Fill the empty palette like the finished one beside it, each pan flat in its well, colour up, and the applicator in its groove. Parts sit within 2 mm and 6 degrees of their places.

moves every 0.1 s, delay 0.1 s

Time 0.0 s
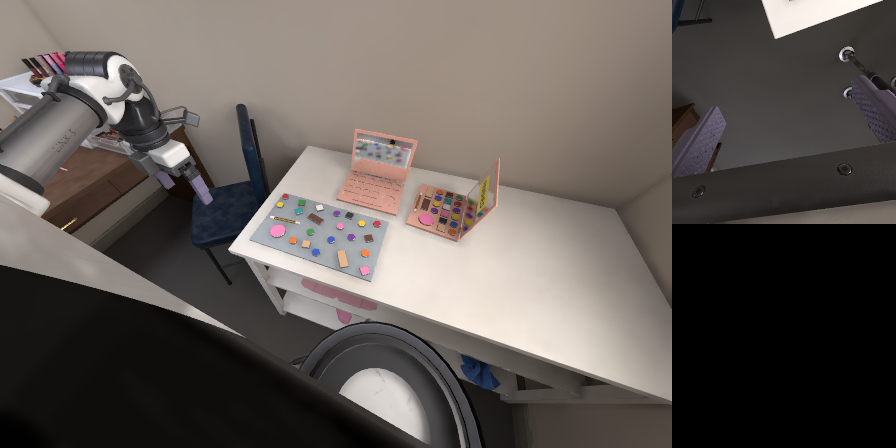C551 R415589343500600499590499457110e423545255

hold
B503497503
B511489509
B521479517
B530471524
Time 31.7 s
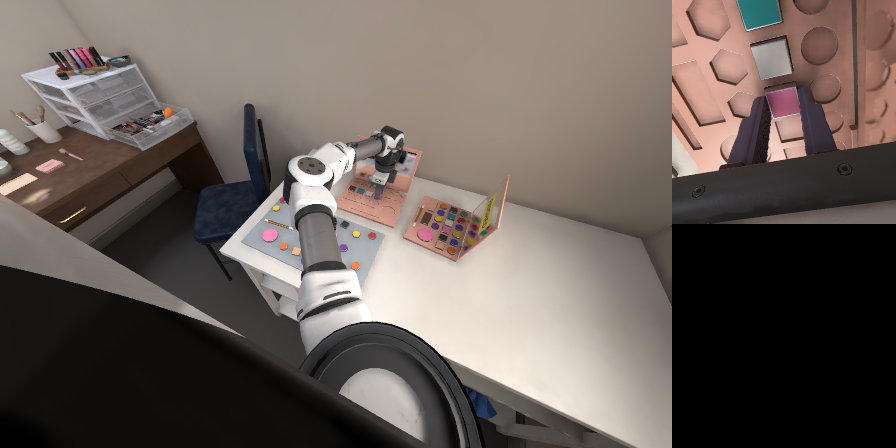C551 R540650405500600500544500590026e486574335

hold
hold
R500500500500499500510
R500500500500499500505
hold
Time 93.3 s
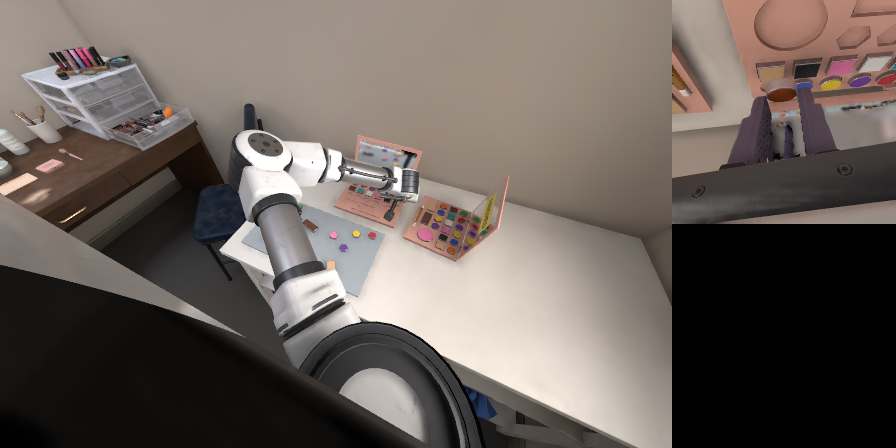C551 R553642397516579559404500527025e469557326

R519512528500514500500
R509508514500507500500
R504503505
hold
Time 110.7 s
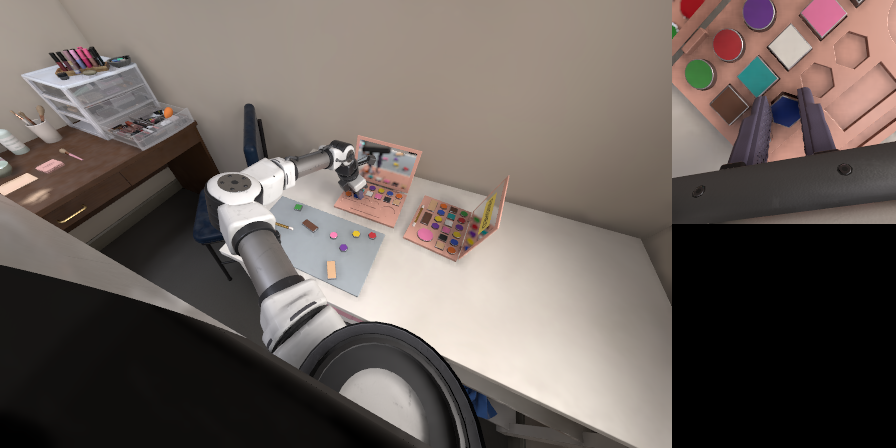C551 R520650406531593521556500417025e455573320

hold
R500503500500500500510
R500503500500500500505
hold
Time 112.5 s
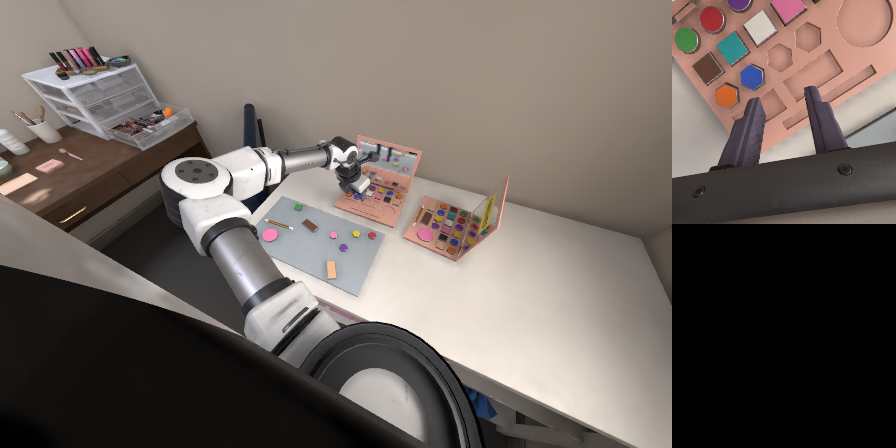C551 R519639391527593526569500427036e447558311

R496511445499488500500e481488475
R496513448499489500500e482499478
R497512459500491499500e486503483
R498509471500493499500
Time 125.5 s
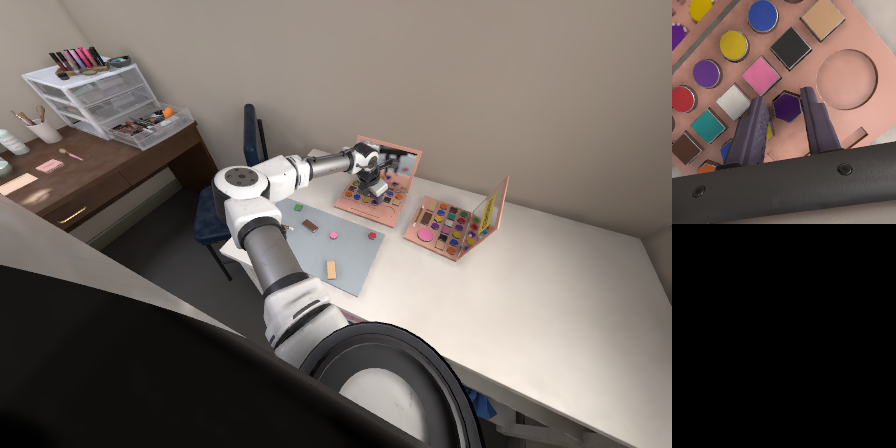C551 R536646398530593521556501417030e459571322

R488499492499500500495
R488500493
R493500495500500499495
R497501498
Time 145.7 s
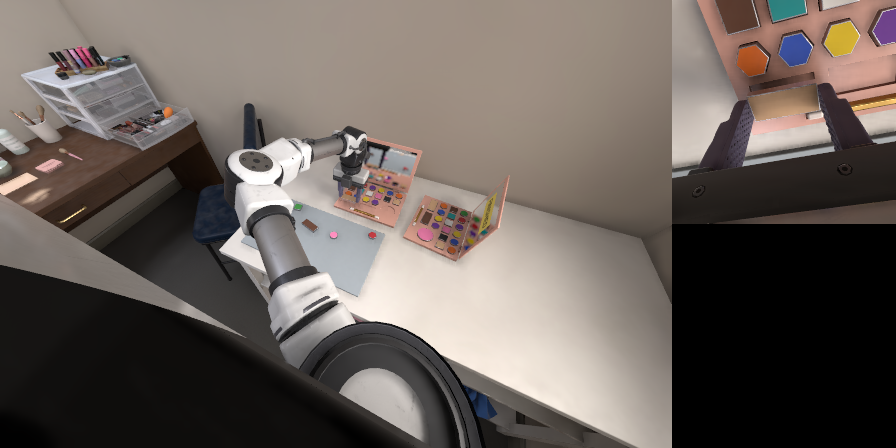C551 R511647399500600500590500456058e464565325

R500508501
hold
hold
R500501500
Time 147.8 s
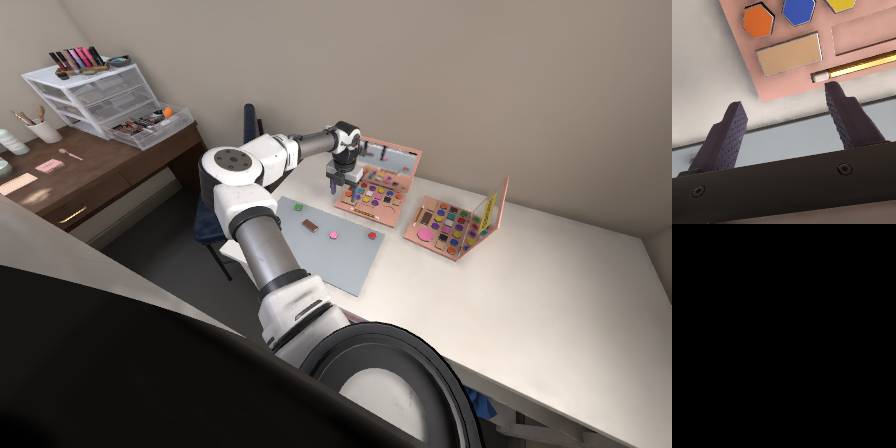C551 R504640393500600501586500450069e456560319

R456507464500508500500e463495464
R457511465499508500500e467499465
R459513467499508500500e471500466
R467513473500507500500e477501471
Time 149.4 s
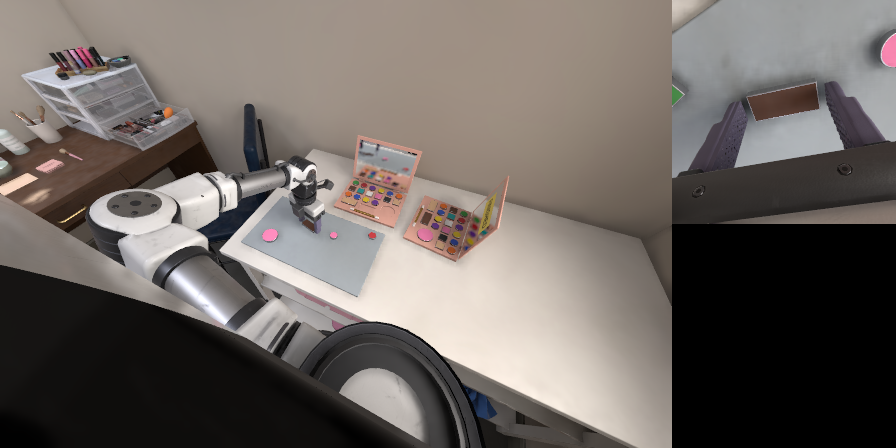C551 R476651369500600500575500434069e434561297

R500500500500500500487
hold
hold
hold
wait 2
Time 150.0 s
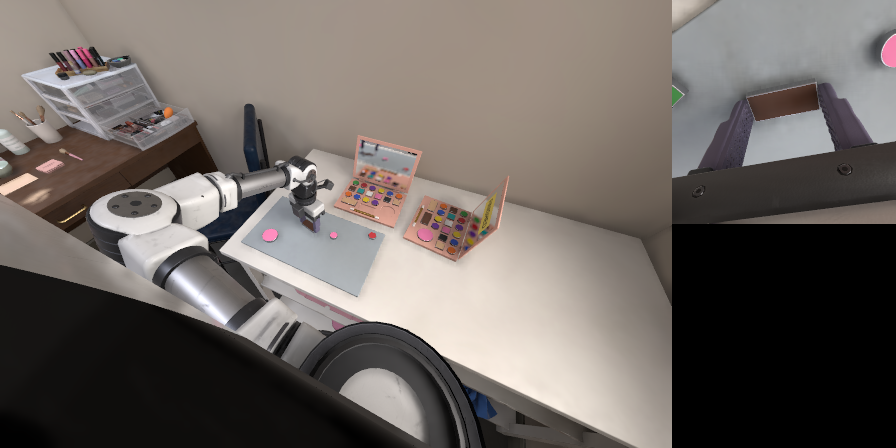C551 R476651369500600500575500434058e434561297

R500500500500500500497
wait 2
R500491500500500500495
R501481501500499500500
R511473505500497500500e506484503
R524473510500494500500e513483512
R538480516500493500500e521489524
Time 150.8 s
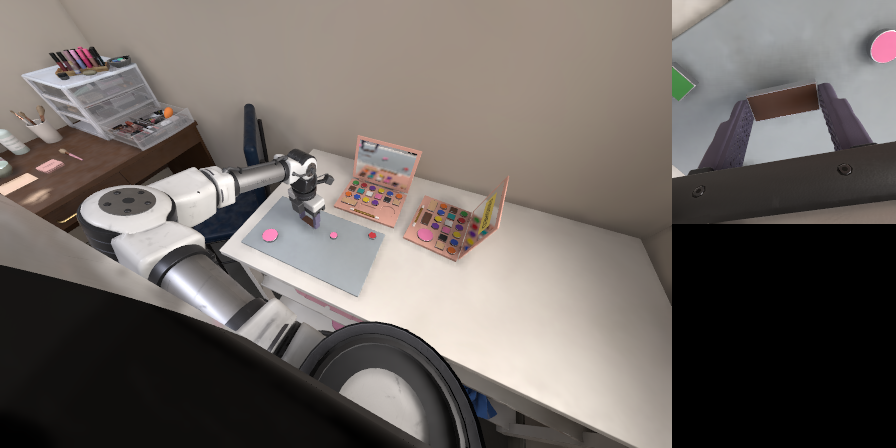C551 R477645370500600500576500435058e434558296

R546491519500493500500e525499531
R551499521500493500500e530503535
R552502521500493500500e532504534
R551505521500493500500e534506533
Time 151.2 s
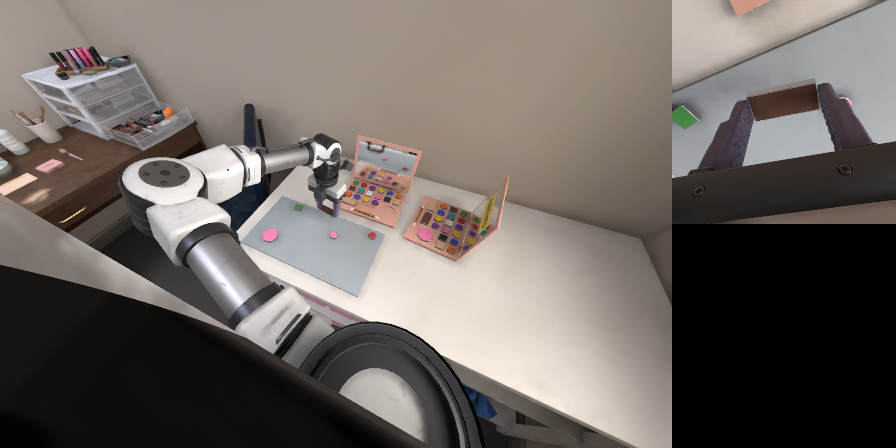C551 R495639377500600500582500443058e444555308

R550507520500493500500e535511532
R550510520500493500500e537512530
R548512520500494499500e537513527
R539512516500495499500
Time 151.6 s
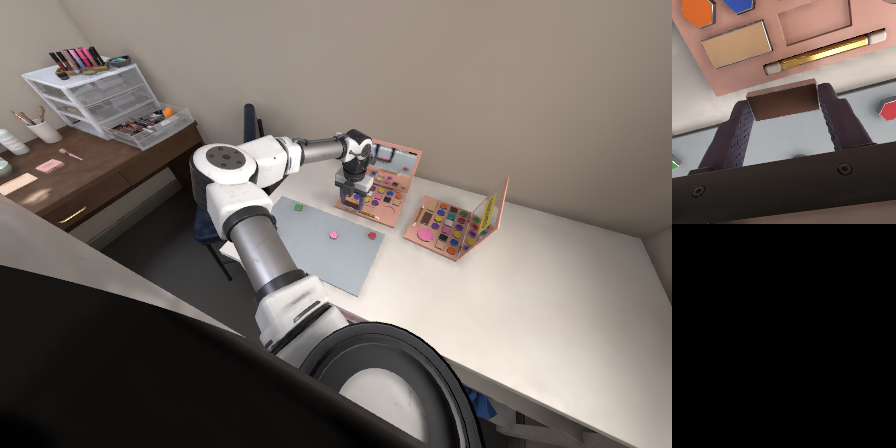C551 R515642385499600500587500451058e459559321

R527510511500496500500
R514506506
hold
hold
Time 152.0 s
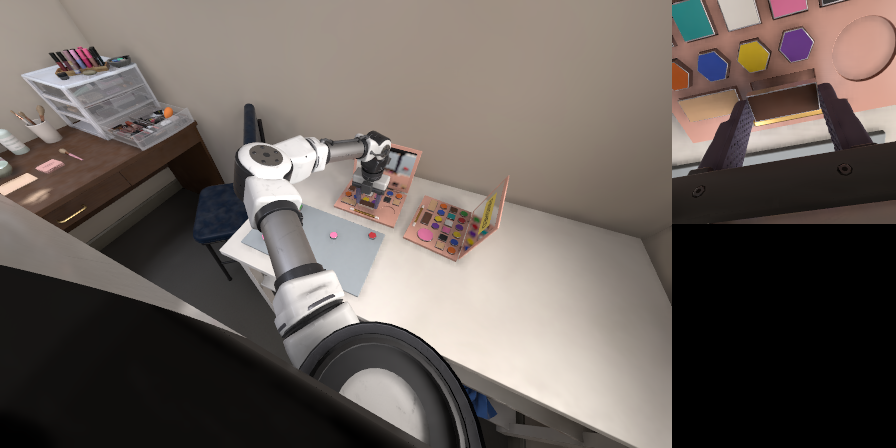C551 R527646391500600499590500456058e469563327

hold
hold
R500506500
R500512499
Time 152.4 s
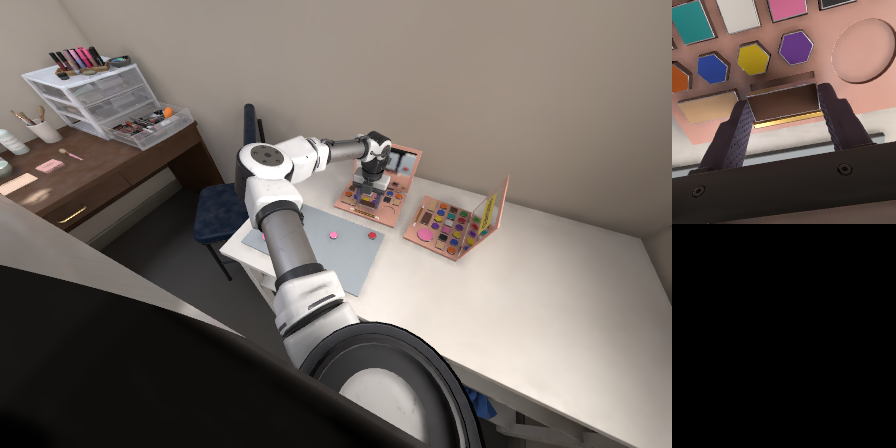C551 R527646391500600500590500456058e469563327

R500513499
R501509499
R500504500501500500500
hold
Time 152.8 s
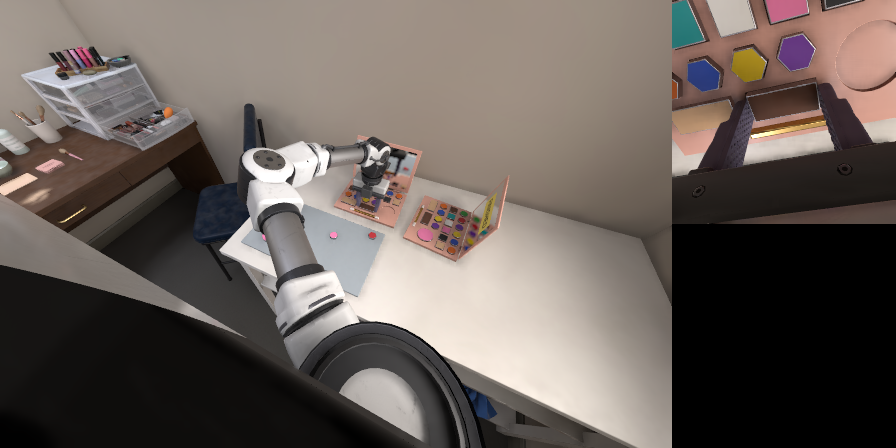C551 R527651391500600500590500456058e469566328

hold
R500500500
hold
R500500500500500500510
R500500500500500500505
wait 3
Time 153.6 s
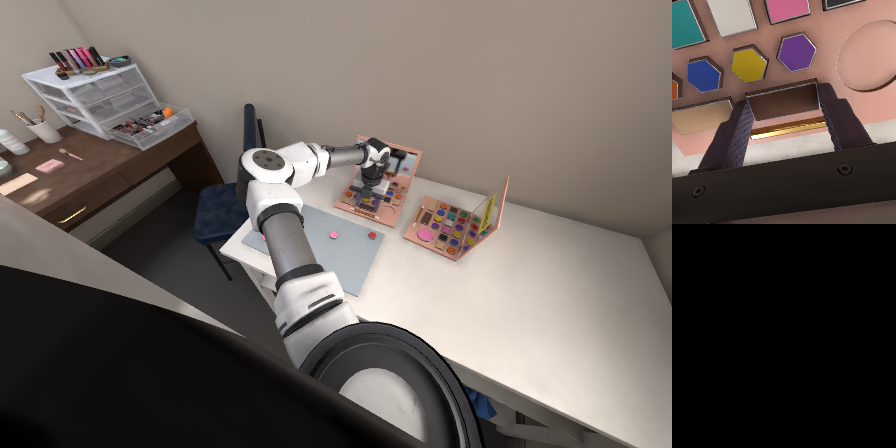C551 R527651391500600500590500456058e469566328

hold
hold
hold
R500491500
R498481500e498487497
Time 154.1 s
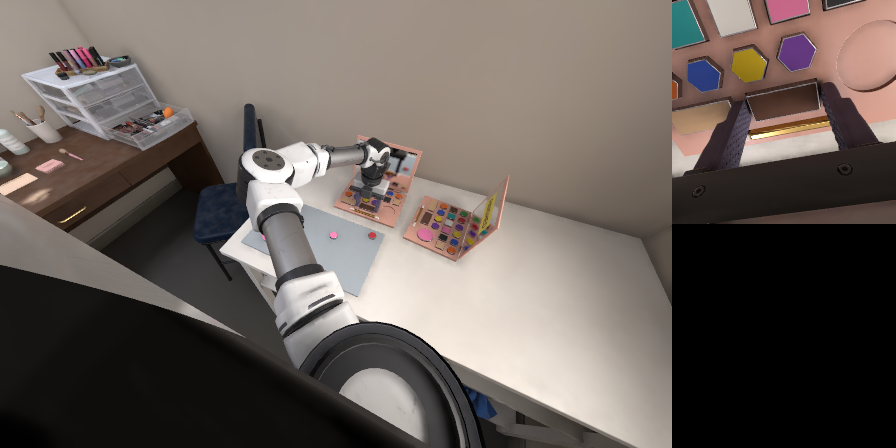C551 R527651391500600500590500456063e469566328

R488473496500501500500e490481492
R475474491e479481485
R461482486500501500500e468485478
R452491483e463490474
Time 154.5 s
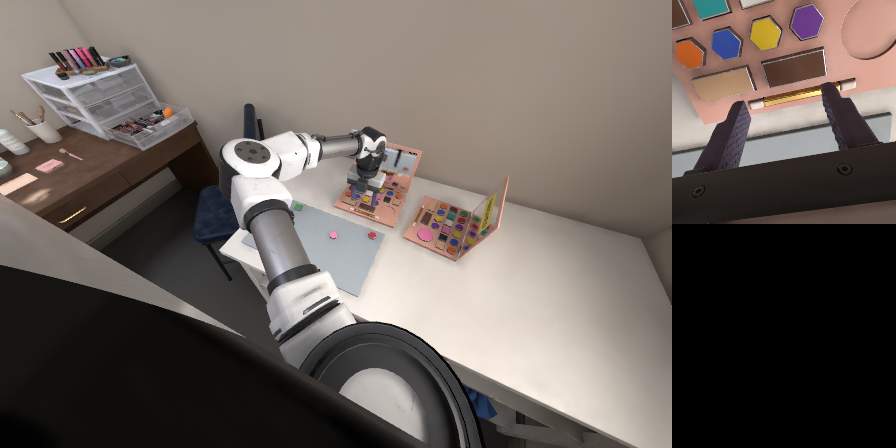C551 R521641388500600501590501456063e465559325

R448497481499502500500e462492471
R448499481e464493469
R448500481500502500500e467495469
R448501481e468496467
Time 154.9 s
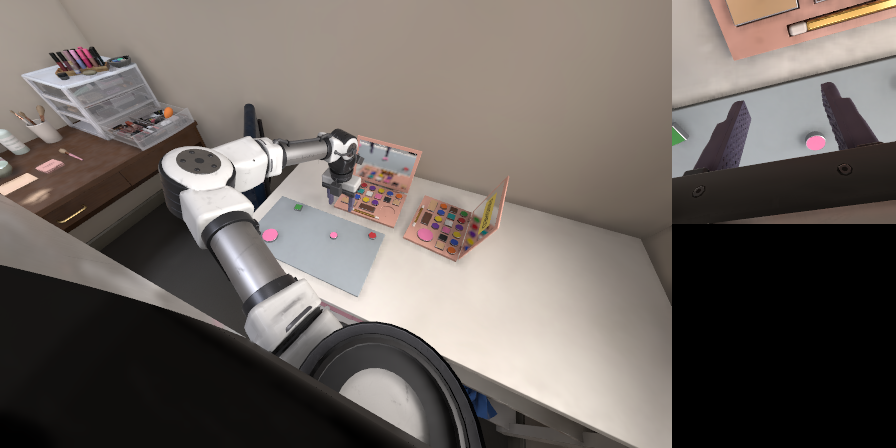C551 R500639380500600500589500454063e450556313

R447501481500501500500e471496467
R448503481499501500500e474499468
R448504481500502500500e476499467
R448504481e478500467
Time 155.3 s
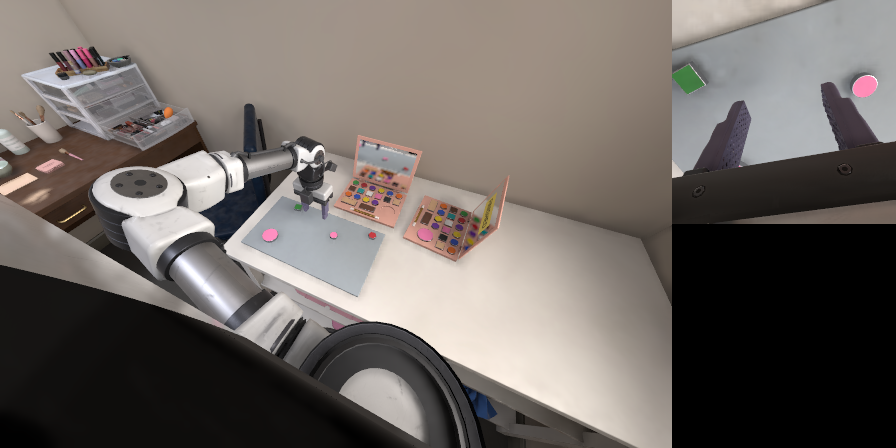C551 R479640372500600500588500452063e438554300

R447505481500501501500e480500467
R448506481499501500500e482502468
R449508481500502500500
R451510482
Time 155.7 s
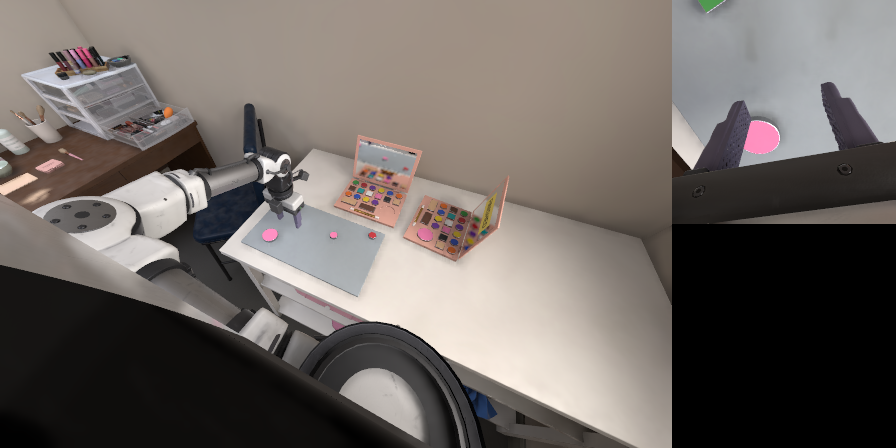C551 R458642364500600500587500450063e429555287

R461510485500501501500
R472510490
R486506495
hold
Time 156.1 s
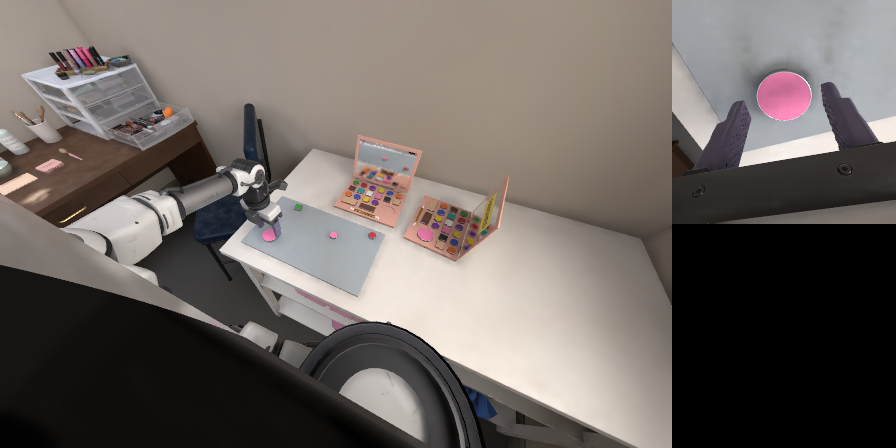C551 R444646359500600500586500449063e425558277

hold
hold
hold
R501505499
R502510499
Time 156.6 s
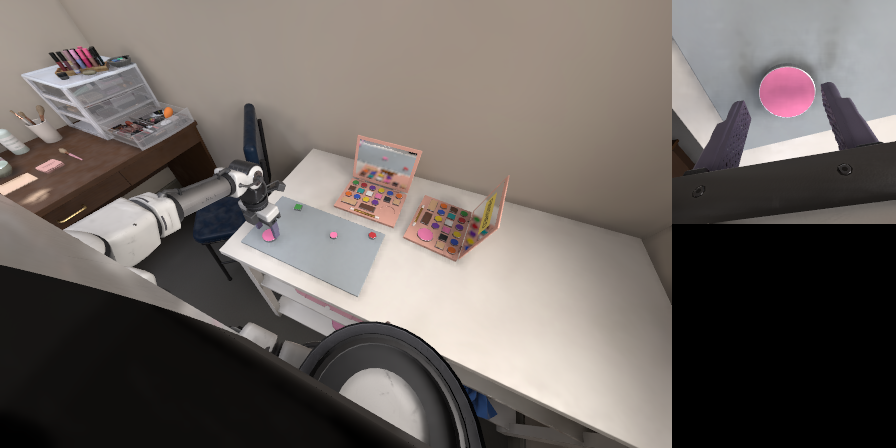C551 R443646359500600500586500449063e424558276

R502512499e500503502
R501509500
R500505499
hold
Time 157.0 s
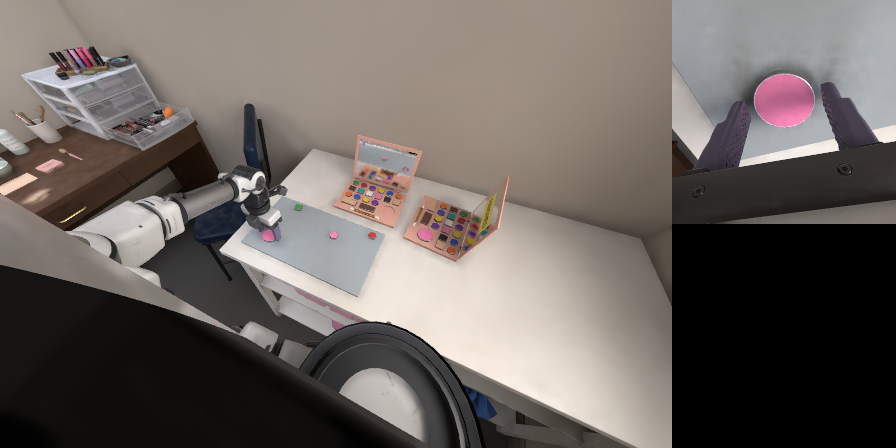C551 R444651358500600500586500449063e424559277

hold
R500500500500500500487
hold
hold
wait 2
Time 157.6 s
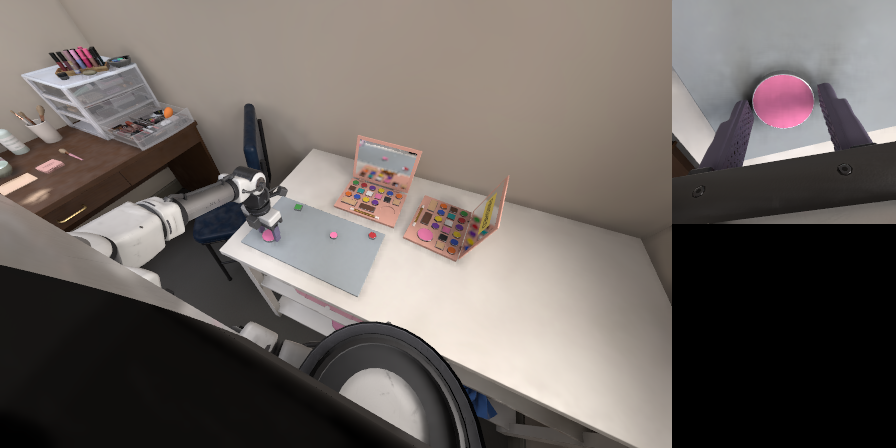C551 R444651358500600500586500449053e424560277

hold
hold
R499500500500500500496
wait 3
R500491500500500500505
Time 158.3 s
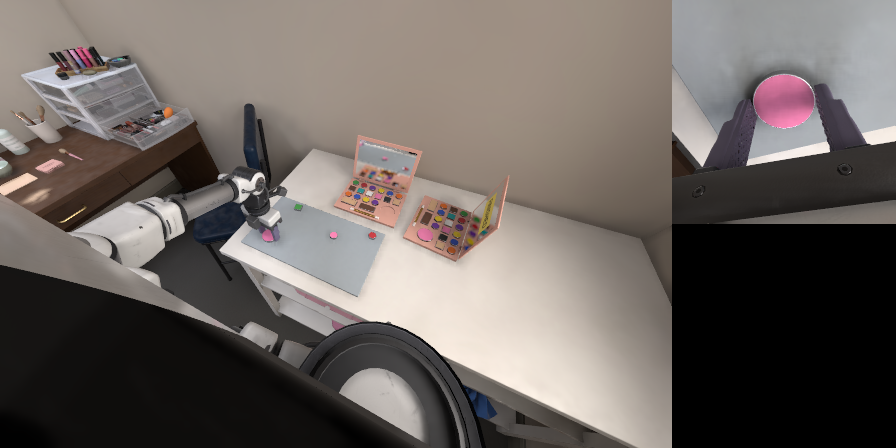C551 R444651358500600500586500449052e424560277

R502481501
R513473504
R528473507e508483510
R543482511500499500500e512486521
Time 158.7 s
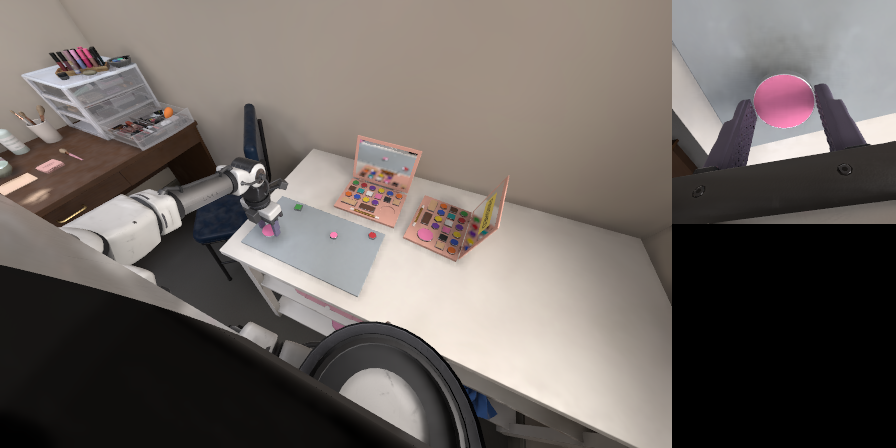C551 R447643359500600500586500449052e425557277

R551491514e514491527
R556498515500498499500e515498531
R556499515e518498533
R556499515
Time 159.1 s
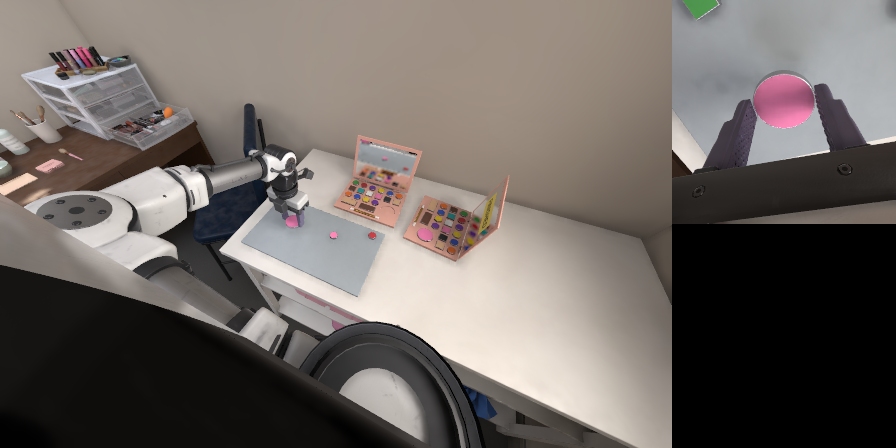C551 R467640365500600500587500451052e430552286

R556499515500499500500
R557500515500498500500
R556501515e527502535
R556502515500499499500e530503535
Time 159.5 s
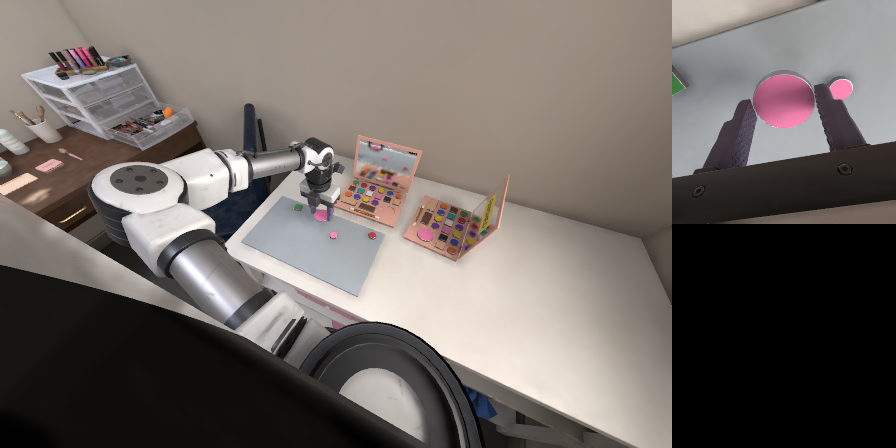C551 R490639371500600500588500453052e439553300

R556503515500499499500e532504534
R556504515e534506533
R556504515500499500500
R556504515500498500500
